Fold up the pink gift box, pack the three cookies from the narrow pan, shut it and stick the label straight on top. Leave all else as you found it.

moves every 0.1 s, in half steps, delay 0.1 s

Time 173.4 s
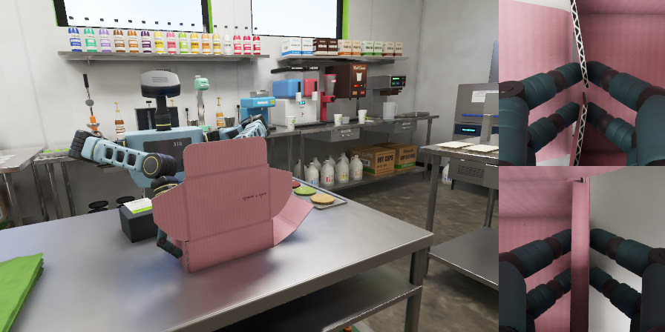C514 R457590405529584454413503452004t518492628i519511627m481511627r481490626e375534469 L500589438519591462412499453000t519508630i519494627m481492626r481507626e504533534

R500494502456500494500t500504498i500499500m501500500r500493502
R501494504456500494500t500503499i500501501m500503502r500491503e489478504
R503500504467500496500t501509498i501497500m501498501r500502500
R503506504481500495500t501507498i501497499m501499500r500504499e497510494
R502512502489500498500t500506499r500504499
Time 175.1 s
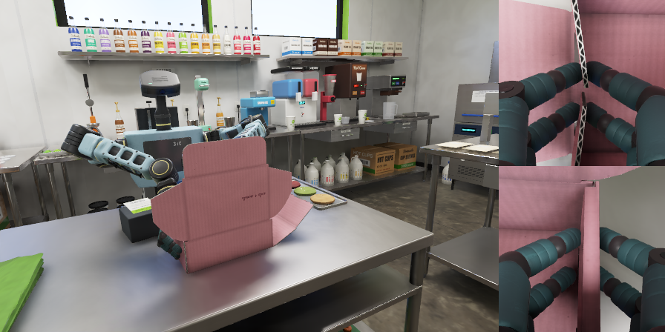C514 R457589405532569435413494451006t518493630i519515630m481513629r481487628e371531469 L500589438519591462412499453000t519508630i519494627m481492626r481507626e504533534

R499496496504504489500
R500496498
hold
Ri500496499
R500498500497500496500
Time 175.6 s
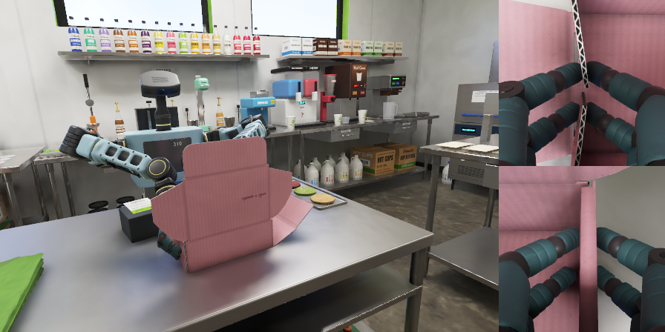C514 R457589405533571438412499452006t518493630i519515629m481514629r481487628e370531469 L500589438519591462412499453000t519508630i519494627m481492626r481507626e504533534

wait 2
Lt500496498i500505498m500506497r500494497
Lt500501500i500501500m500499500r500500499
Lt500502500i500498500m500498500r500502500
Lt500504500i500496500m500496500r500504500
Lt500513500i500487501m500488502r500513502
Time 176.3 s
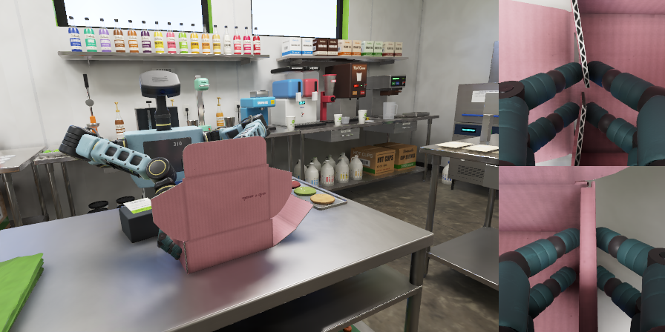C514 R457588405534570437412500452006t518493630i519515630m481514629r481487628e370531469 L500589438519591462412499453002t519511630i519493627m481490626r481508626e504533534

Lt500516501i500482503m500482504r500517504
Lt500512501r500513504
Lm500492502r500508503
Li500495501m500498501r500504502
hold
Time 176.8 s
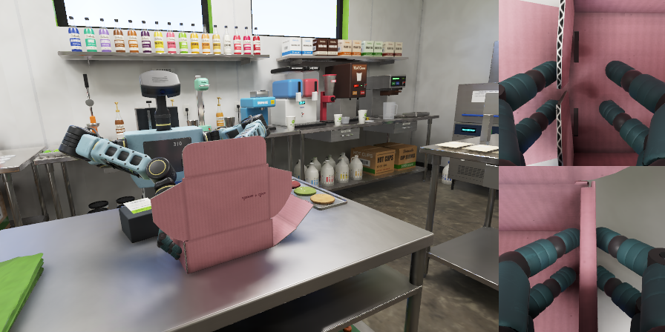C514 R457588405534570437412500452006t518493630i519515630m481514629r481487628e370531469 L500589438519591462412499453035t519526631i519475630m481474630r481525630e504533534

L501476504m500500501r500502501
L505434505
L512400508
L520386510
L538400517496502503500
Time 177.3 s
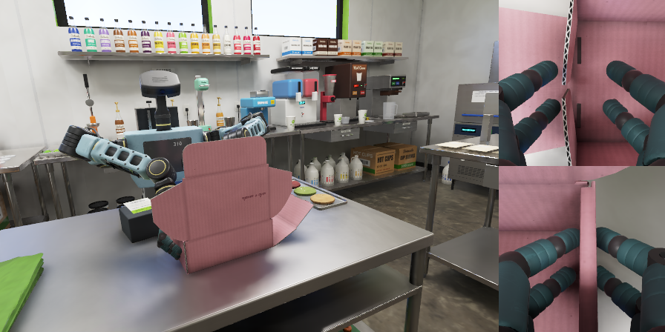C514 R457588405534570437412500452006t518493630i519515630m481514629r481487628e370531469 L502578438519590462412499453037t519527631i519473631m481473631r481527631e504528535

L564422527487500508500e532478543
L590446536480500512500
L608462543474498515500
L612476544473498517500
L610488542471496520500
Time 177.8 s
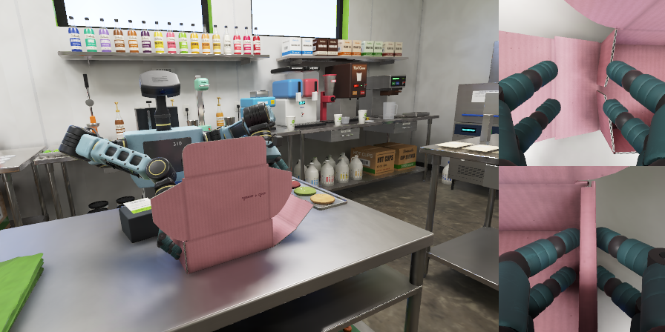C514 R457588405534570437412500452006t518493630i519515630m481514629r481487628e370531469 L518564444513587452412488454037t519527631i519473631m481473631r481527631e515527549

L600502536469496520500
L591518532468494524500
L582526527466492527500
L578534526464492527500
L572542523465492529500
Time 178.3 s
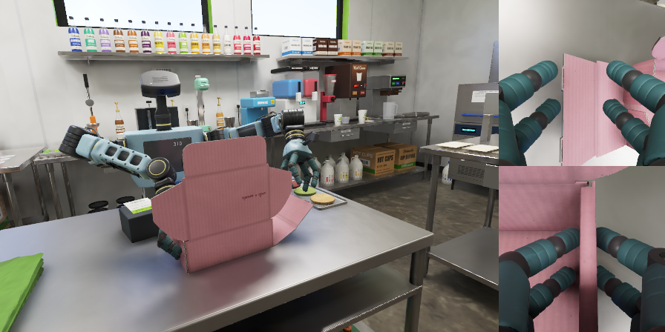C514 R457588405534570437412500452006t518493630i519515630m481514629r481487628e370531469 L538566451501575433418462456037t519527631i519473631m481473631r481527631e525537564

L563552521465492529500
L550572517467492531500
L533596514469492530500
L518590511474492525500
L508558509485494515500
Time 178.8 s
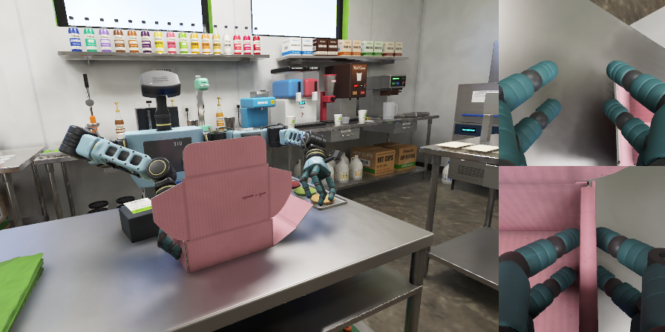C514 R457588405534570437412500452006t518493630i519515630m481514629r481487628e370531469 L550581454490555417432435465037t519527631i519473631m481473631r481527631e529551572

hold
L496504503
hold
hold
hold
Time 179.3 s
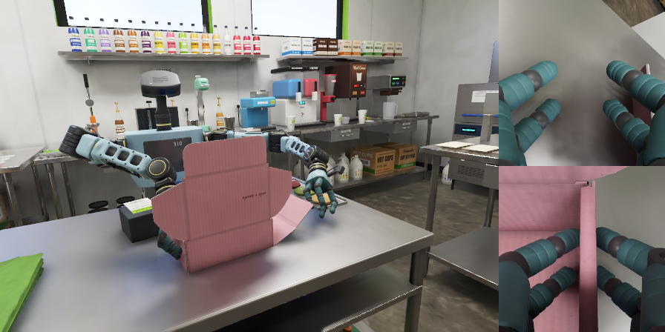C514 R457588405534570437412500452006t518493630i519515630m481514629r481487628e370531469 L551586454490551415436431467037t519527631i519473631m481473631r481527631e529553574

hold
L496496501
L494496501
hold
L494496503
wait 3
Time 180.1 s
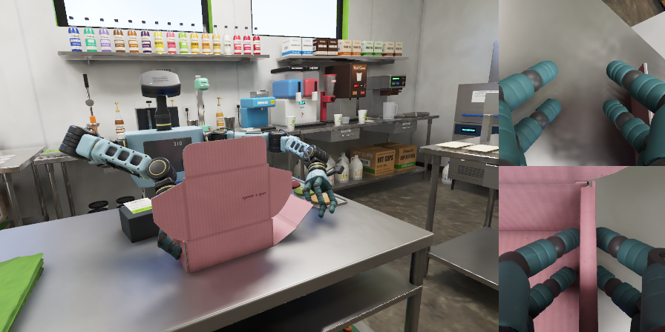C514 R457588405534570437412500452006t518493630i519515630m481514629r481487628e370531469 L550585455490551415436431467037t519527631i519473631m481473631r481527631e529553574

L466496484498500502500t500504500i500496500m500496500r500503500
Re504504499 L437490467497500505500t500507500i500493500m500493500r500507500e496486480
L415480457496500509500m500493500
L410466456494500509500
L408462456496500509500r500503500
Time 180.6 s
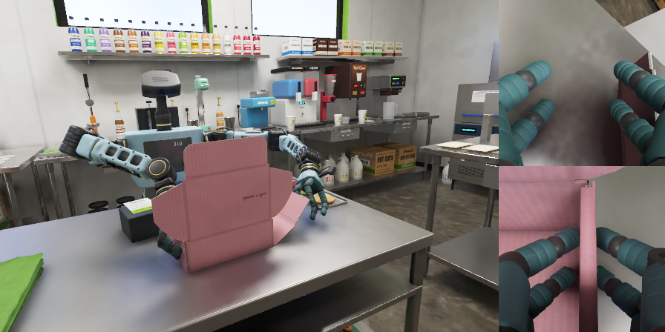C514 R457588405534570437412500452006t518493630i519515630m481514629r481487628e370531469 L539583448488548413439427468050t519533631i519467631m481467631r481533631e529550571

L408460456
L408466454r500502500
L408472454
L408480454
L410486456e476460448
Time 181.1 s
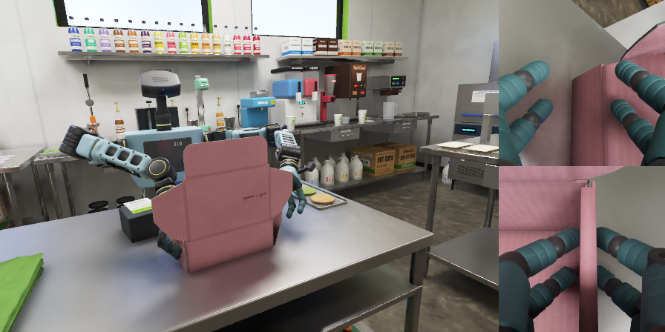C514 R457588405534570437412500452006t518493630i519515630m481514629r481487628e370531469 L520576438486547413441426469051t519534631i519467631m481466631r481534631e526543563

L419492460e474462450
L431498466502500498500
L447504475506500489500r500504500
L464506484512500475500
L478508492516500468500
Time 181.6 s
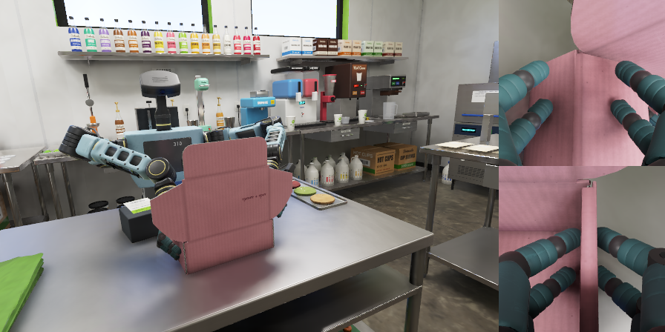C514 R457589405534570437412500452006t518493630i519516630m481515629r481487628e370531469 L506576432489550414437430467051t519534631i519467631m481466631r481535631e521535554

L485508495518500466500
L487510494518500466500
L487512494520500464500
L489512496520500464500
L489512498518500466500r500500501
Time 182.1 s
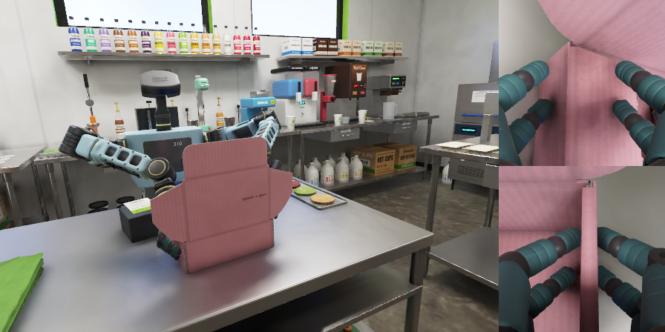C514 R457589405534570438412500452006t518493630i519516630m481515629r481487628e370531469 L504578430503562422422452460051t519534631i519467631m481466631r481536631e515529548

L491512498516498468500r500499501
L491512498515498471500e463480466
L494508499512500477500
Lr500499500
Lr500499500
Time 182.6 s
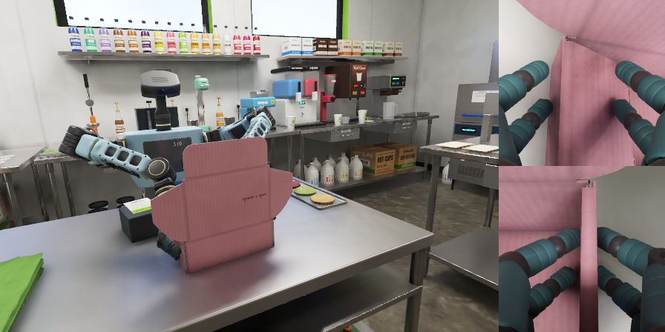C514 R457589405534570438412500452006t518493630i519516630m481515629r481487628e370531469 L502581430515568428415472456051t519534631i519467631m481466631r481535631e509525543

hold
Lr500498500
hold
L498502500505500493500t500495500i500505501m500505500r500499500
L498508500513500483500r500500499
L498516500523500473500t500495500i500505500m500505500
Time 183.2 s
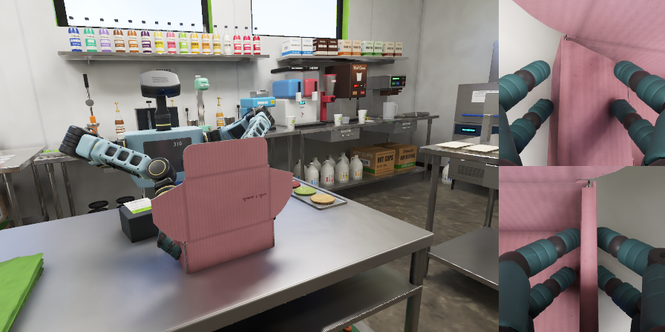C514 R457589405534570438412500452006t518493630i519516630m481515629r481487628e370531469 L503581430517569430414476455044t519530631i519470631m481468631r481535631e508525542

L498526502531502470500i500504499m500504499r500495499
L499530504535502471500t500497499i500507498m500507498r500490499
L501530504538500473500t500495499i500508498m500509498r500488499
L499528504538498475500t500495499i500507499m500508499r500490499
L497526505538498477500t500502501i500497501m500497501r500499501
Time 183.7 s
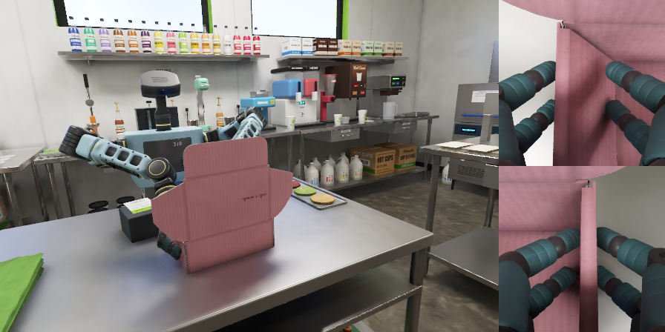C514 R457589405534570438412500452006t518493630i519515630m481515629r481487628e370531469 L503587430533579449412506453031t519524630i519477630m481477630r481526630e499527532

L494522503533498482500i500495502m500494502
L496512503520498488500i500495502
Li500497501m500498501r500501501
Li500499500
Li500501500
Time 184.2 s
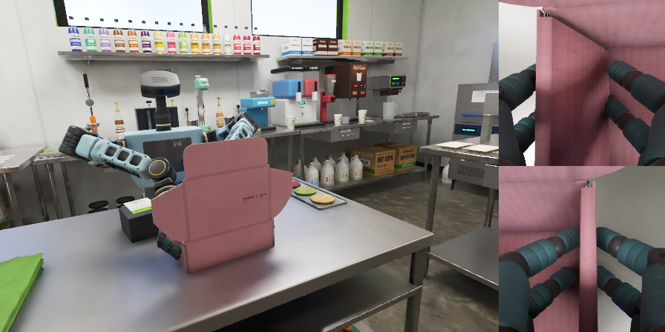C514 R457588405534570437412500452006t518493630i519515630m481515629r481487628e370531469 L503590431540583461413520454040t519528631i519472632m481472631r481529631e492530527

hold
Lt500495500i500506500m500506500
Li500506500
Lt500495500i500506500m500506500
L498500502t500495500i500501500m500506500
Lt500495500i500501499m500506500
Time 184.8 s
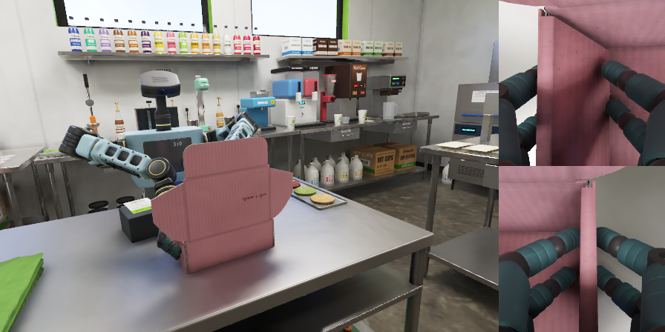C514 R457589405534570437412500452006t518493630i519515630m481515629r481487628e370531469 L503590431540583461413520454030t519521631i519475632m481479632r481530632e492530527

Lt500495500m500501500
Lt500495500i500501499r500499499
Lt500495500
Lt500499500m500503499
Lt500492496i500516495m500517494r500485496
Lt500483491i500530488m500530486r500471490
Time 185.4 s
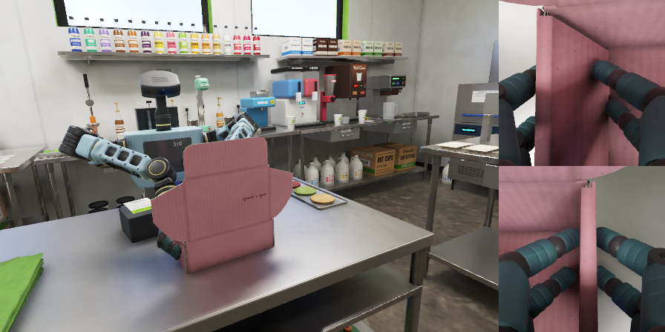C514 R457589405534570437412500452006t518493630i519515630m481515629r481487628e370531469 L503590431540583461413520454025t519516631i519475631m481479632r481529631e492530527

Rt501504499i499495498m499495498 Lt500478488i500537481m500537479r500464484
Lr500469486
Ri499494498m499493498 L494498501t500484492i500530484m500529483r500478490
Rt500501499i499492497m499491497 L494496501i500525487m500525485r500488495
Ri499492497m499491497 L496498503498502502500
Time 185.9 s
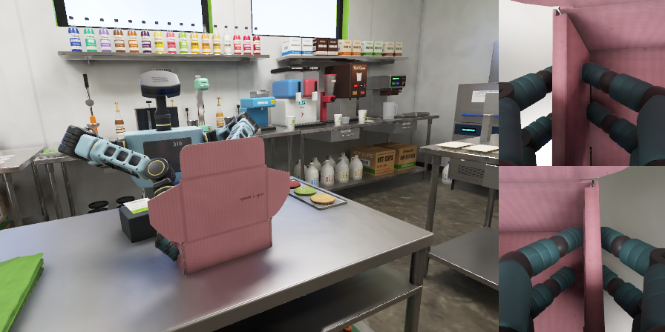C514 R456588404534570437412500452006t519495630i519517630m481517630r481487628e369531469 L504590431541583461414521454003t519506627i519486628m481491628r481510626e492530527

Ri499492497m499491497 L496498503499502504500
Rm499491497 L498498502497500507500i500525486r500487494
L501496504496500509500
L503496504492500512500
Rt500502500 L503496506490500514500
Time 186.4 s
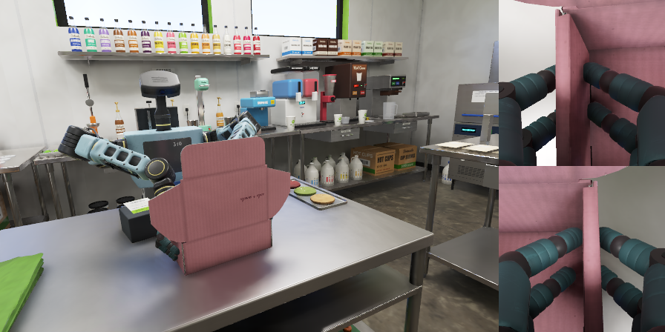C514 R457588404534570437412500452006t519494629i519517630m481516630r481487628e370531469 L504590431536584459412516454003t519507627i519487628m481491628r481511627e495530529

L503496504491500516500
L503496504491500516500
L503496504491500516500i500523487
L503496504491498516500
Ri500494498 L500496502493498516500i500521488r500487494
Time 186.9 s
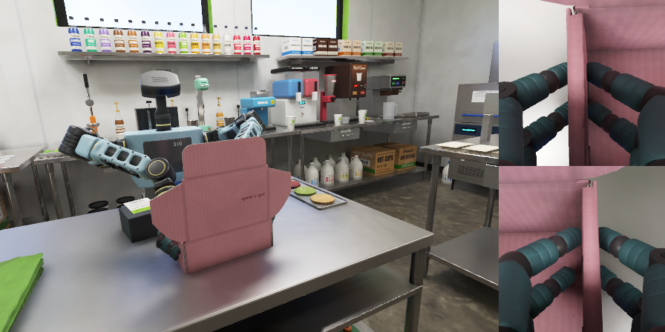C514 R457588404534570437412500452006t519494630i519516630m481516630r481487628e370531469 L505590432527585454411504454003t519509628i519489627m481491628r481511627e500530532

L500496502492498514500
L500498502494498511500t500483491i500520489m500524486
L500498502496498509500
L498498500497498507500
L498498500
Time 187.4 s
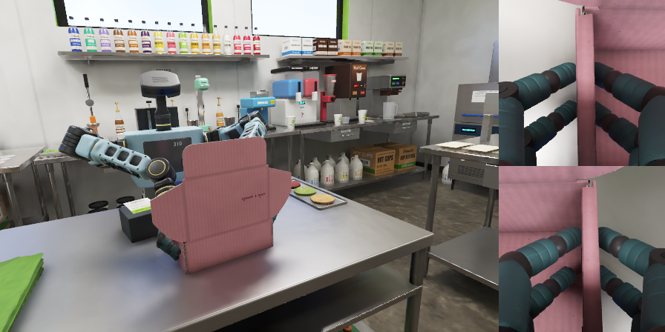C514 R457588404534570437412500452006t519494630i519516630m481516629r481487628e370531469 L505590432521585451411496454003t519510628i519490627m481491628r481511627e503530534

Li500518490r500488495
hold
hold
R497500507495502505500 L498496500488498490500t500488494i500512494m500518490r500495497
R496500509490502510500 L498494498479498477500t500491496i500507497m500513494r500501500
R496504511487502508500 L500492498471498467500t500493497i500503499m500509496r500504501e501486508
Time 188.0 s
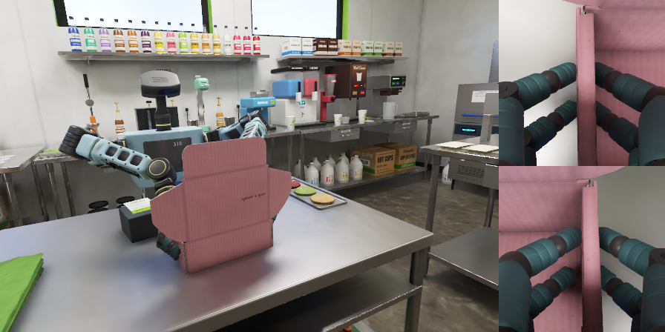C514 R457588405531570435412496453006t519494630i519516630m481515629r481487628e371531469 L505590432525581447411499455004t519511629i519490627m481491628r481512628e503529535

R498508509 L498492498471498465500t500494498i500501500m500506498r500506502e507502505
R499512506494500499500m500494498 L498496498477498474500t500494498i500499500m500503499r500506502
R501516504 L498504498483498485500t500495498i500498500m500501500r500499499
R500518502495500497500 L499510496t500492497i500501500m500504499r500495498
R500520502 L500514498491500496500t500492498m500504500r500496499
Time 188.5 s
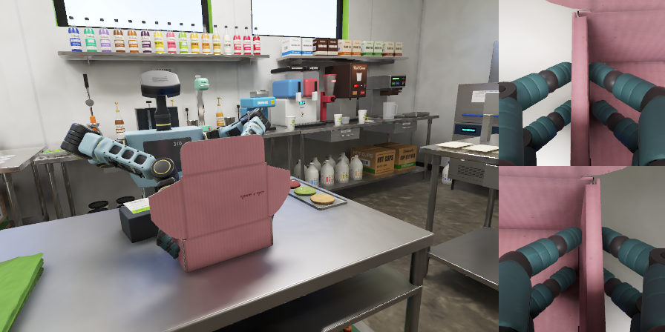C514 R456588405530568433412493453006t519494630i519516630m481514629r481487628e371530469 L505588431537569438411506454007t518511629i519488628m481490628r481515628e505528536

R498522502493500497500t500504498m500496499 L500516498i500501501m500504500
R500522502 L500518498491498494500t501494498m500503499
R500524502491500496500 L502520498t500496498i500503499m500506498r500501500
L502520498e506518497
R498522500 L502522498488498492500e510524498
